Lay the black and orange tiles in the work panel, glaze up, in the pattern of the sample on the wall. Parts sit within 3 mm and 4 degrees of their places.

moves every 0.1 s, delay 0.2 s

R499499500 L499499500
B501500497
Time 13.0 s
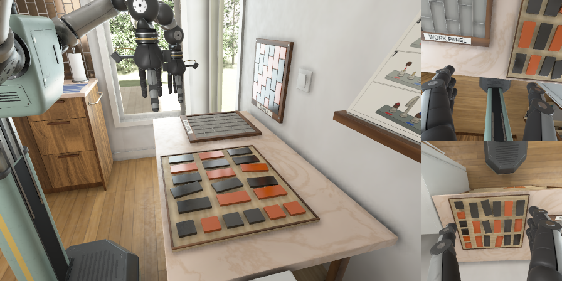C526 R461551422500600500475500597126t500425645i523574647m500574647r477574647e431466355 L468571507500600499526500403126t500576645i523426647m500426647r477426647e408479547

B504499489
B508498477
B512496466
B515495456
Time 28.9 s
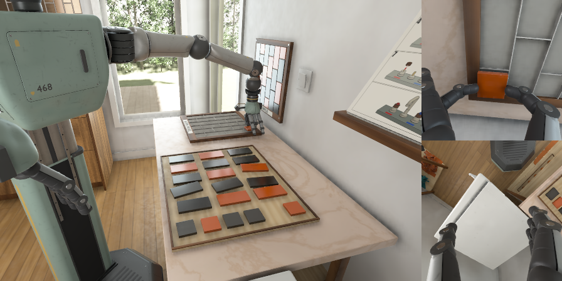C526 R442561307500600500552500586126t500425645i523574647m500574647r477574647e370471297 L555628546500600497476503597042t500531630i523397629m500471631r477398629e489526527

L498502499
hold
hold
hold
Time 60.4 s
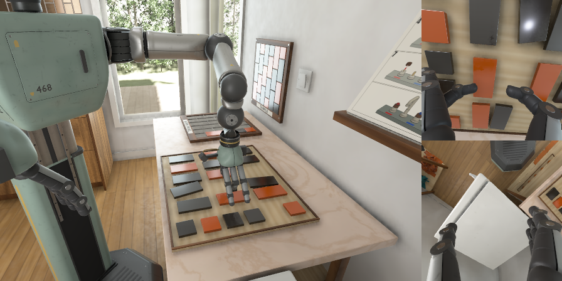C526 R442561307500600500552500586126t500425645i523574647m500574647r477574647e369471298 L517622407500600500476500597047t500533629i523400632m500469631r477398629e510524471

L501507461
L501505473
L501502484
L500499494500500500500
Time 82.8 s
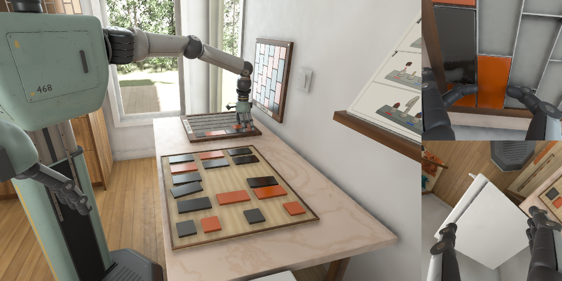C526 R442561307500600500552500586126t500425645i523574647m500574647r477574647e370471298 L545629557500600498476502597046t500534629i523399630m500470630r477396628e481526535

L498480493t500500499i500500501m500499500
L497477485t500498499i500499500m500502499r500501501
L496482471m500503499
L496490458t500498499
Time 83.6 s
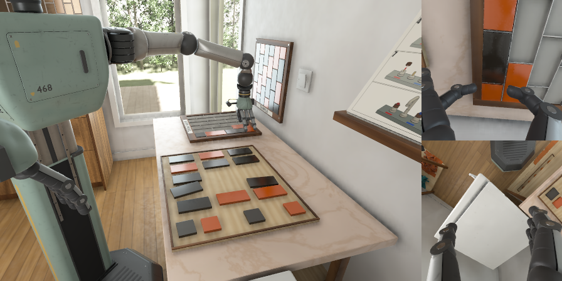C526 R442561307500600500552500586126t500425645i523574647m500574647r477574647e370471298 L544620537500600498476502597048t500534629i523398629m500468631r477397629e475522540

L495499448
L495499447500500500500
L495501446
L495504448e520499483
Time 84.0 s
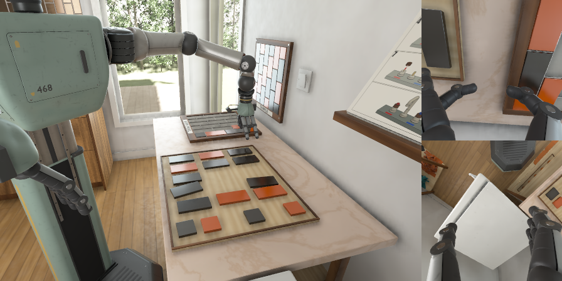C526 R442561307500600500552500586126t500425645i523574647m500574647r477574647e370471298 L542620514500600499476501597047t500533629i523398629m500468631r477397629e479523537

L495506447500500500500
L495508448
L495510449
L496509453500500500500
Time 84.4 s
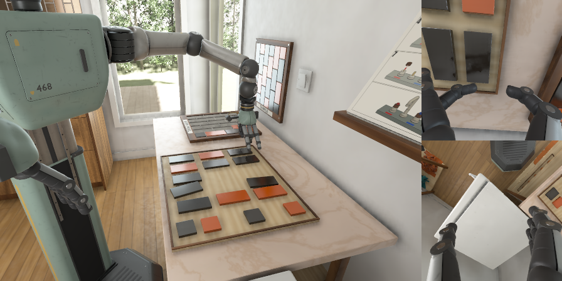C526 R442561307500600500552500586126t500425645i523574647m500574647r477574647e370470298 L541623491500600500476500597047t500533629i523398629m500468631r477397629e487523529

L496507462
L497505472
L497502483500500500500e509499487
L498500493
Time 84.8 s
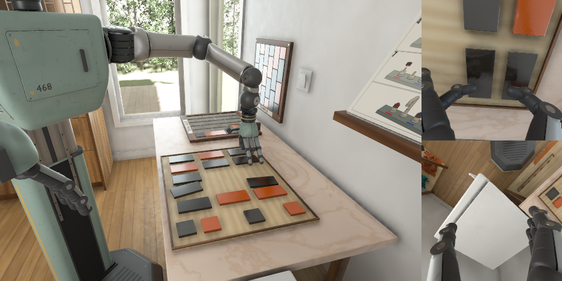C526 R442561307500600500552500586126t500425645i523574647m500574647r477574647e370470298 L540627473500600500476500597047t500533629i523398629m500468631r477397629e494526520

L499498498
L498499500
hold
hold
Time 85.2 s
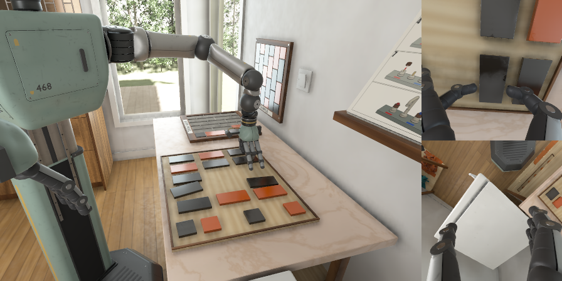C526 R442561307500600500552500586126t500425645i523574647m500574647r477574647e370470298 L539627469500600500476500597047t500533629i523398629m500468631r477397629e495525519

L499504500t500503503m500498503
L499508500m500497503
L499508500t500502502
L500506501t500501501m500499501
L499504501
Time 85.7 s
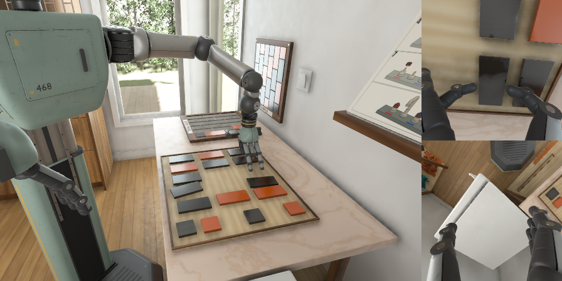C526 R442561307500600500552500586126t500425645i523574647m500574647r477574647e370470298 L539630469500600500476500597052t500535631i523398629m500466634r477397629e496526518

hold
L498501500
hold
Lt500501501
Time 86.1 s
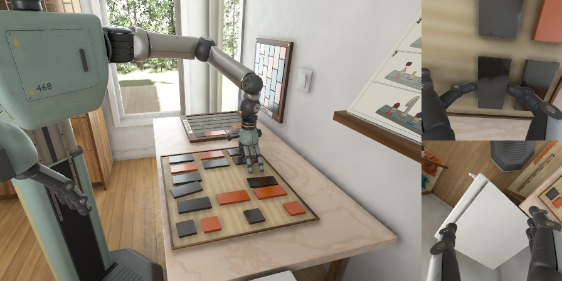C526 R441561307500600500552500586126t500425645i523574647m500574647r477574647e370470298 L539631469500600501476499597053t500535632i523398629m500465634r477397629e496527518

L499500501499500499500
hold
Lt500501501
Lt500499498m500502498
Lt500495497m500506497
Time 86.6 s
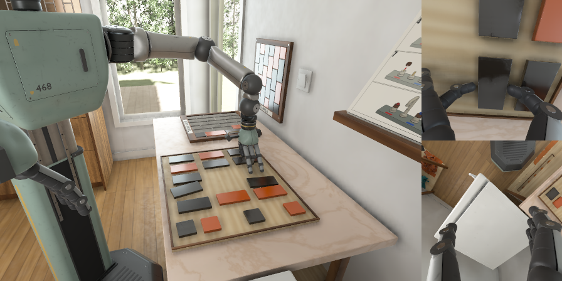C526 R441561307500600500552500586126t500425645i523574647m500574647r477574647e370470298 L539631469501600500476500597053t500536632i523398629m500465634r477397629e496527518

Lt500492497m500509497
Lt500501501m500501500
Lt500499500i500502502m500504499r500502502
Li500505504r500504504
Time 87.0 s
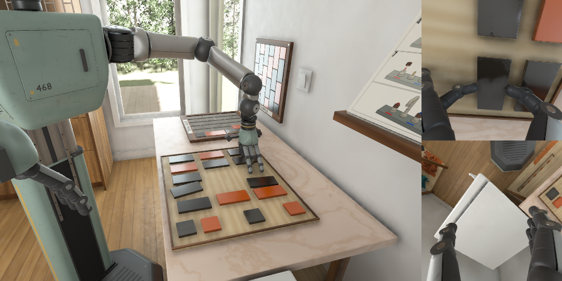C526 R442561307500600500552500586126t500425645i523574647m500574647r477574647e370470298 L539631470501600500476500597045t500532630i523398629m500469632r477397629e495527518

hold
Lt500498499i500504503
Lt500496498i500504503m500505498r500502502
hold
L499499500
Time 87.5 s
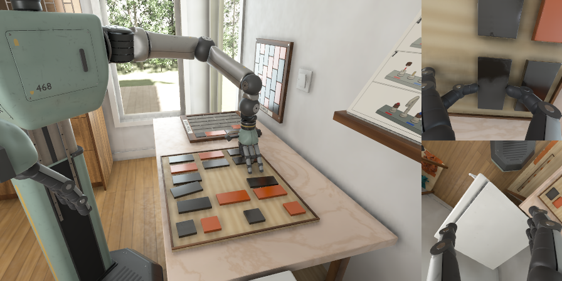C526 R442561307500600500552500586126t500425645i523574647m500574647r477574647e370470298 L539631470501600500476500597044t500532629i523404634m500471631r477401633e495527518

L499493500i500502502
L499485500t500495499m500506498
L498477503t500494499m500506498
L497472507i500501500m500507498r500501500
L495474519t500494498i500499499m500509497r500501501
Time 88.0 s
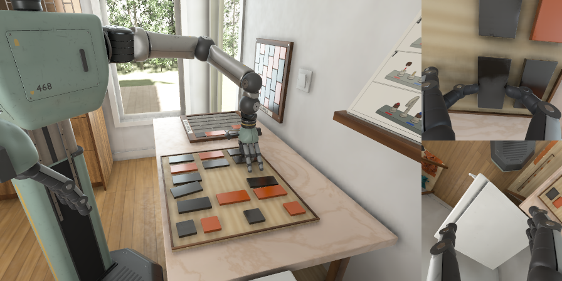C526 R442561307500600500552500586126t500425645i523574647m500574647r477574647e370470298 L539628470501600500476500597042t500531629i523406636m500471631r477403634e494525520

L491481532t500493498i500501500m500510497r500501501
L488489543i500504503m500511496r500501500
L487496548
L486499552t500492497i500506504m500513495r500501501
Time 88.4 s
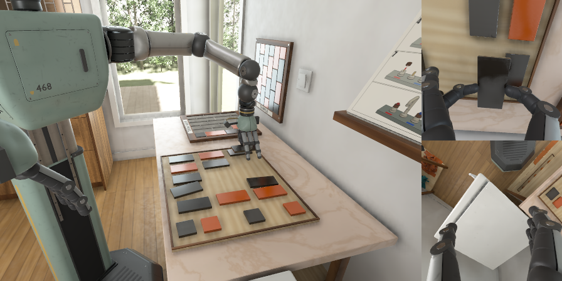C526 R442561307500600500552500586126t500425645i523574647m500574647r477574647e370470298 L537618480501600500476501597042t500531630i523407636m500471631r477405636e487522530

L486500552499500500500t500491497i500503502m500514495r500506504
L486499551
L486499551t500490496i500503502m500516494r500503502e470500520
L486499552e470501518
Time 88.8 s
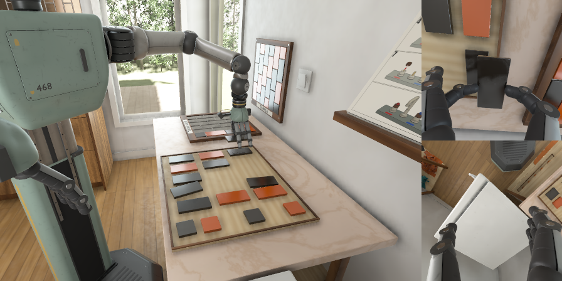C526 R442561307500600500552500586126t500425645i523574647m500574647r477574647e370470298 L531618502501600498476502597042t500531630i523412640m500471631r477408638e473521542

L486499550t500489496i500503502m500517493r500495497e473502515
L486499550500500500500
L486502551t500489495i500502501m500518492r500498499
L487503549
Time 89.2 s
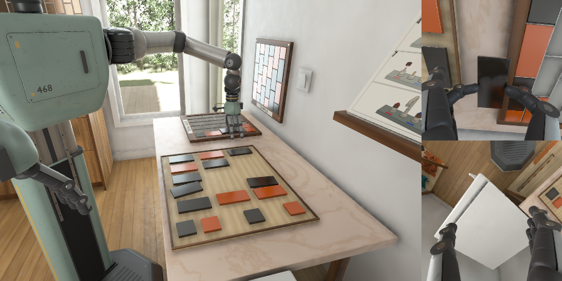C526 R442561307500600500552500586126t500425645i523574647m500574647r477574647e370471298 L525618524501600498476502597042t500531630i523414642m500471631r477412641e460521550

L487505546500500500500
L489505537i500502501
L492505527
Re502500499 L495504516e496503501
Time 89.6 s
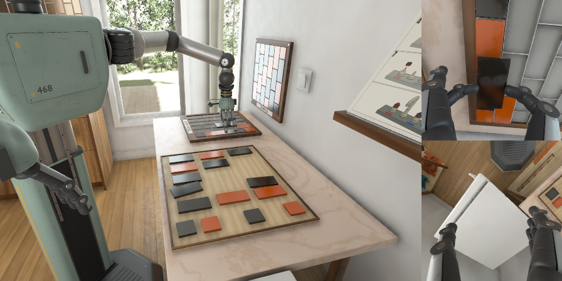C526 R442561307500600500552500586126t500425645i523574647m500574647r477574647e370471298 L520621545500600498476502597042t500531630i523416643m500471631r477411640e453520553

L497502507
L498500502i500502501
L498499500
hold
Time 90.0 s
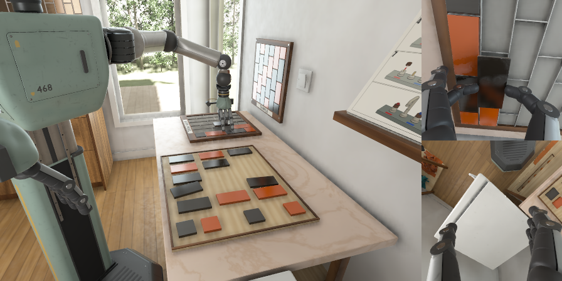C526 R442561307500600500552500586126t500425645i523574647m500574647r477574647e370471298 L519623551500600498476502597042t500531630i523418643m500471631r477411640e452520553

hold
Li500492495r500497497
L499499500499500500500i500491495
Li500491494r500496497
Li500491494r500491494
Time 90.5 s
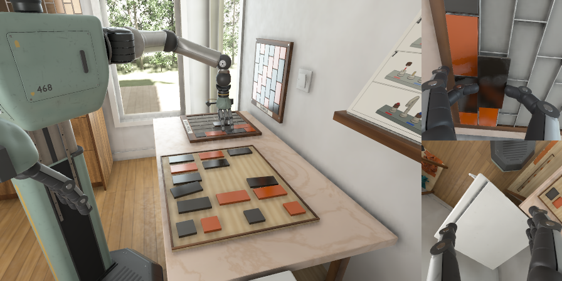C526 R442561307500600500552500586126t500425645i523574647m500574647r477574647e370471298 L519623551500600498476502597042t500531630i523416642m500471631r477410639e452520553

L498498499i500491494r500491493
Li500491494
Li500493494r500495496
hold
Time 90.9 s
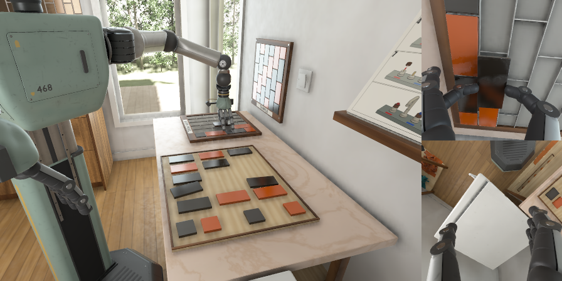C526 R442561307500600500552500586126t500425645i523574647m500574647r477574647e370471298 L519623551500600497476503597042t500531630i523404635m500471631r477402633e452520553

hold
L499504499
L499510499501500499500
L499511499
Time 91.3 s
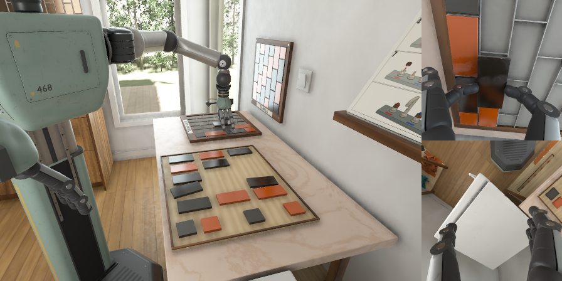C526 R442561307500600500552500586126t500425645i523574647m500574647r477574647e370471298 L519623551500600497476503597042t500531630i523403634m500471631r477398630e452520553

L499509499
L499507499
L499504499
L499502499
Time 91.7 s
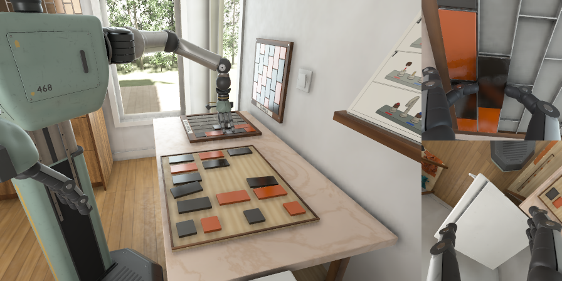C526 R442561307500600500552500586126t500425645i523574647m500574647r477574647e370471298 L519628551501600498476502597042t500531630i523403634m500471631r477398630e454521552

L498501500
hold
hold
Lt500494498i500498499m500510497r500498499
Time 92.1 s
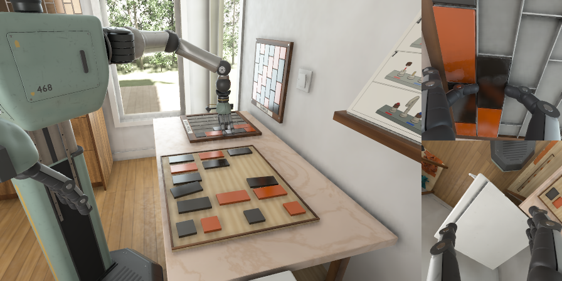C526 R442561307500600500552500586126t500425645i523574647m500574647r477574647e370471298 L519629550501600498476503597042t500531630i523403634m500471631r477398630e454521552

Lt500499500i500499500m500501500r500499500
Lt500501500m500499500
hold
Lt500502500m500498500
L499499499m500498500
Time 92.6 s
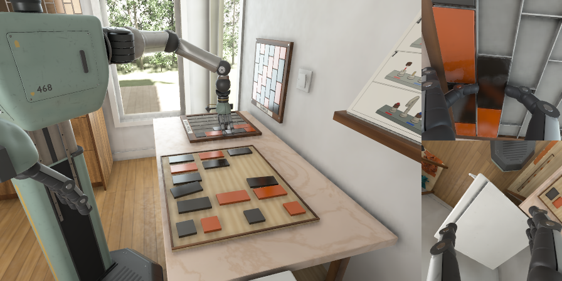C526 R442561307500600500552500586126t500425645i523574647m500574647r477574647e370471298 L519629551501600498476503597042t500531630i523403634m500471631r477398630e454521552

Lt500503500m500496500
Lr500500501
L499495500
L499489500m500497501
L498483496i500497498m500500501
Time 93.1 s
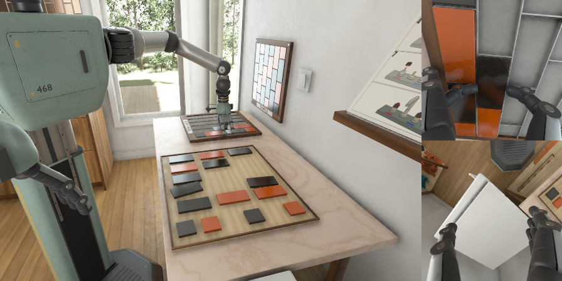C526 R442561307500600500552500586126t500425645i523574647m500574647r477574647e370471298 L519629550501600498476503597048t500534630i523404635m500468631r477397629e454521552

L498478489t500500499i500495496m500501500r500499499
L496480477t500499499m500502499
L494487463i500496496
L493494453501500500500r500497498e503504498
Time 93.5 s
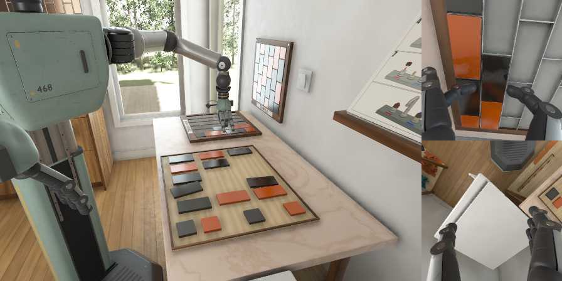C526 R442561307500600500552500586126t500425645i523574647m500574647r477574647e370471298 L518622547501600498476503597049t500534630i523401633m500467631r477400631e451520554

L492497448i500498498
L492499446r500498498
L492499446500500501500i500498498
L492499446i500496496
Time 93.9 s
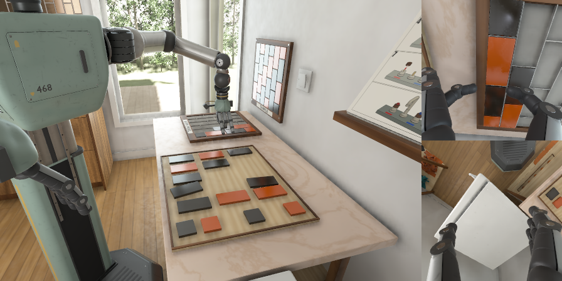C526 R442561307500600500552500586126t500425645i523574647m500574647r477574647e370471298 L516620527501600499476502597047t500533629i523401633m500468631r477398630e453521553

L492499446
L492500446500500500500i500496496
L492502447
L492505446
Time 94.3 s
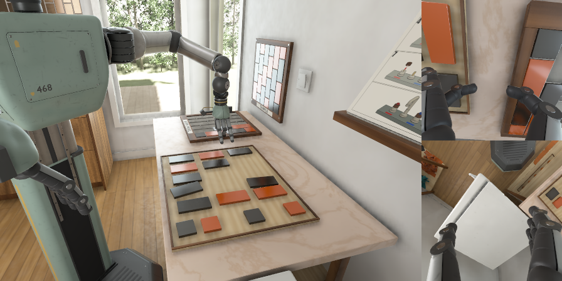C526 R442561307500600500552500586126t500425645i523574647m500574647r477574647e370471298 L513620504501600499476501597047t500533629i523402633m500468631r477397629e464521548

L492508447
L492510447500500500500
L492510451i500496496e538504467
L493509456
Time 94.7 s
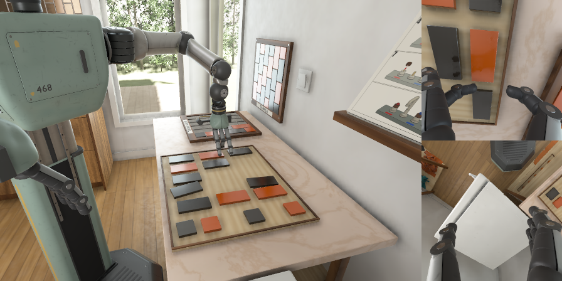C526 R442561307500600500552500586126t500425645i523574647m500574647r477574647e370471298 L510623481501600500476500597047t500533629i523402633m500468631r477397629e479523537

L496505466500500500500
L496503478
L497501488i500496496
L498500496
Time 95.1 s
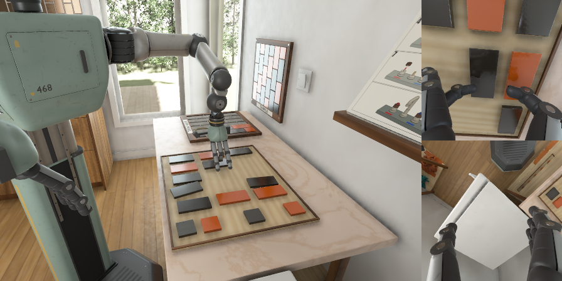C526 R442561307500600500552500586126t500425645i523574647m500574647r477574647e370471298 L508627464500600501476500597047t500533629i523402633m500468631r477397629e490524526

L499499499
L499499500
hold
Li500496496
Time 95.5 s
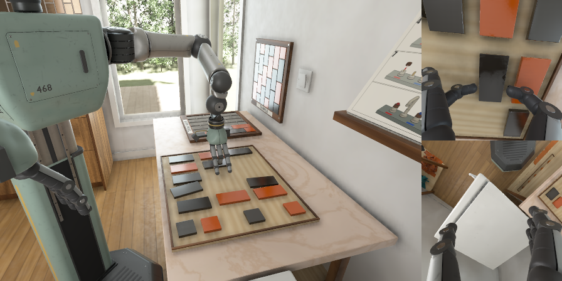C526 R442561307500600500552500586126t500425645i523574647m500574647r477574647e370471298 L508627462500600500476500597047t500533629i523403634m500468631r477397629e491525525

L499502500t500502503m500497504
L499506500
L499509500
L499508500t500501501
L499506500i500496497
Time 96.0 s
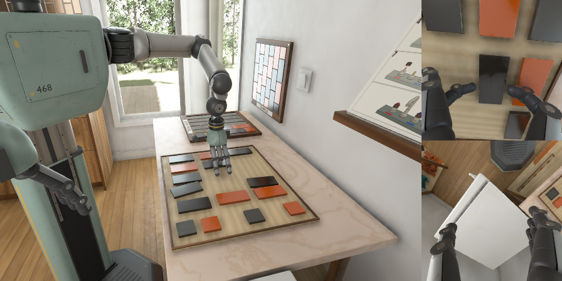C526 R442561307500600500552500586126t500425645i523574647m500574647r477574647e370471298 L508629461500600500476500597052t500535631i523403634m500465634r477397629e491526524

L499503501
L499501500
Lt500501501i500496496
hold
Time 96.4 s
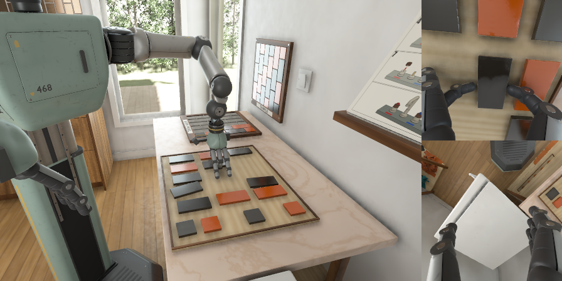C526 R441561307500600500552500586126t500425645i523574647m500574647r477574647e370471298 L508631462500600500476500597052t500535632i523401632m500465634r477397629e492526524

L499500501t500502501i500496497
hold
Lt500497497i500497497m500503496
Lt500493497m500507496
Lt500490497m500510497
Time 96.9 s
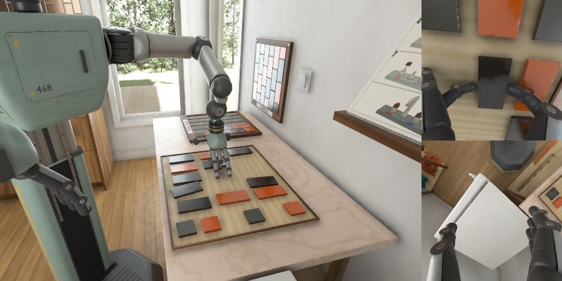C526 R441561307500600500552500586126t500425645i523574647m500574647r477574647e370471298 L508631461500600501476499597053t500536632i523398630m500465634r477397629e492526524

Lt500500501m500501500r500501501
Lt500500501i500503503m500504500r500504503
Li500505504r500505505
Lt500498499i500506505m500504498r500506505
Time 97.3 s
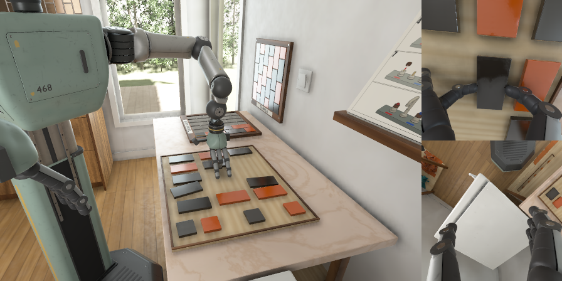C526 R442561307500600500552500586126t500425645i523574647m500574647r477574647e370471298 L508631462500600500476500597045t500532631i523398629m500469632r477397629e491526524

Li500504503r500505504
Lt500496497i500504503m500505497
Lr500503502
L499496500
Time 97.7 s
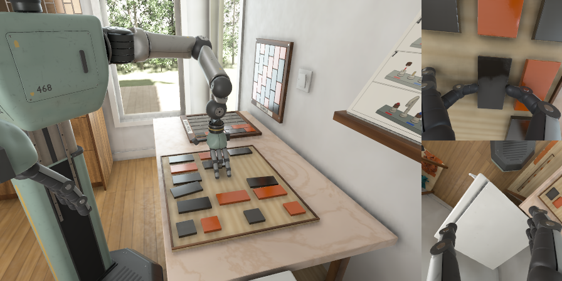C526 R442561307500600500552500586126t500425645i523574647m500574647r477574647e370471298 L508631462500600501476500597044t500532631i523403634m500470631r477404635e492526524

L499490500t500495498m500506499
L499482502
L498474504t500495498i500502501m500507498r500502501
L496473513500501500500t500494498i500503502m500509497r500503502
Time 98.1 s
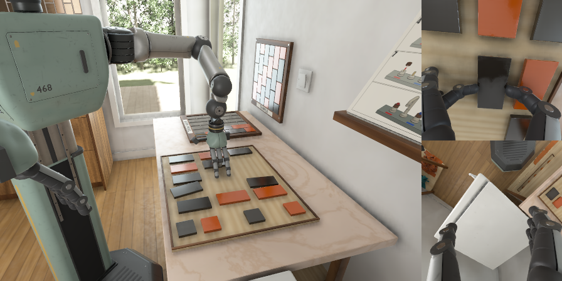C526 R442561307500600500552500586126t500425645i523574647m500574647r477574647e370471298 L508629462500600500476500597043t500531629i523406636m500471630r477406636e491525525

L495477526i500504502m500510497r500504502
L493485539t500493498i500504503m500511496r500504503
L492494548
L491498552499500499500t500492497i500504503m500512495r500504503
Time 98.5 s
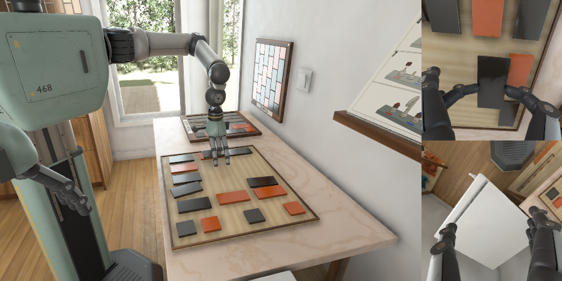C526 R442561307500600500552500586126t500425645i523574647m500574647r477574647e370471298 L506619469500600500477500597042t500531629i523409638m500471631r477409638e481522535

L491500552t500491497i500504502m500513495r500504502
L491500551i500504502m500514495r500504502e454500524
L491499552t500490497i500504502m500515494r500504502
L490499551t500490496i500504502m500516493r500504502
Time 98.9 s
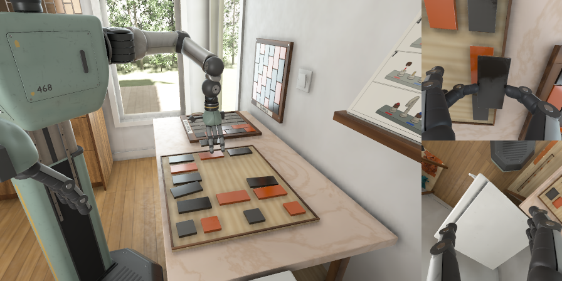C526 R441561307500600500552500586126t500425645i523574647m500574647r477574647e370471298 L503618492501600499477501597042t500531629i523414641m500471631r477414641e461521549

L490500553500500501500e460490514
L491500551499500500500t500489496i500504502m500518493r500504502
L491501553
L491502550i500504502r500504502
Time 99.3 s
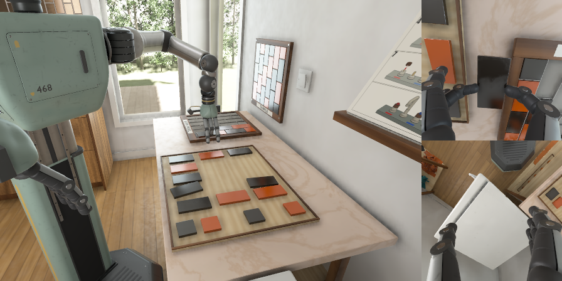C526 R442561307500600500552500586126t500425645i523574647m500574647r477574647e370471298 L499618514500600498477502597042t500531630i523418643m500471631r477418643e443519556

L491504548
L492506542500500500500
L494506533e489502501
L495504522e492504501
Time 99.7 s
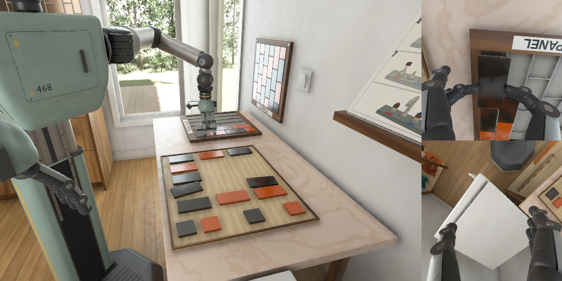C526 R442561307500600500552500586126t500425645i523574647m500574647r477574647e370471298 L496620536501600497477503597042t500531630i523421645m500471631r477421645e432516558

L497502511e496501501
L498501504e501497500
Le501500500
hold
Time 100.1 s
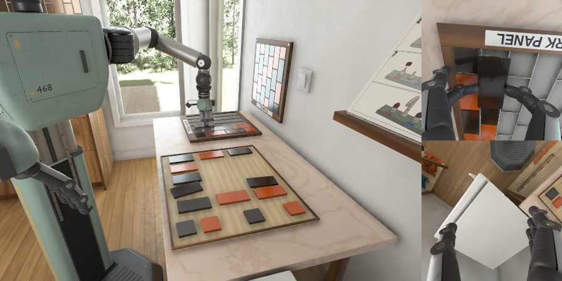C526 R442561307500600500552500586126t500425645i523574647m500574647r477574647e370471298 L494622544501600497477503597042t500531630i523422645m500471631r477422645e430516558

hold
hold
L499499500t500488495i500490495r500490495
hold
